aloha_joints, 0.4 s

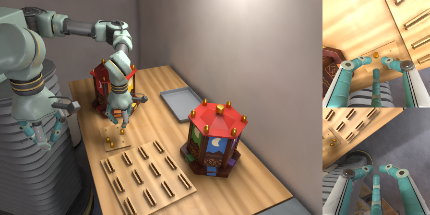R joints 118 50 -101 98 -113 122 -61, 480 -298 280, 0 0 -100, -40 -92 0, 17, tips 0 -17 146, 14 8 147, -14 9 146. L joints 86 19 -91 90 -127 106 -9, 514 50 75, -1 0 -100, 67 -74 -1, 28, tips 0 22 147, 18 -11 147, -19 -11 147. Torso joints 352. Base. Camera 849 -642 713, -20 78 -60, 96 28 4
[1.499, 0.325, -1.597, 1.578, -2.224, 1.846, -0.159, 0.20, 0.000, 0.022, 0.147, 0.018, -0.011, 0.147, -0.019, -0.011, 0.147, 2.053, 0.879, -1.754, 1.716, -1.978, 2.126, -1.063, 0.12, 0.000, -0.017, 0.146, 0.014, 0.008, 0.147, -0.014, 0.009, 0.146, 0.352, 0.000, 0.000, 0.000]

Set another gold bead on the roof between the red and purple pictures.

[1.489, 0.325, -1.599, 1.577, -2.230, 1.836, -0.155, 0.20, 0.000, 0.022, 0.147, 0.019, -0.011, 0.147, -0.019, -0.011, 0.147, 2.052, 0.879, -1.754, 1.715, -1.978, 2.126, -1.064, 0.12, 0.000, -0.017, 0.146, 0.014, 0.008, 0.147, -0.014, 0.009, 0.146, 0.352, 0.000, 0.000, 0.000]
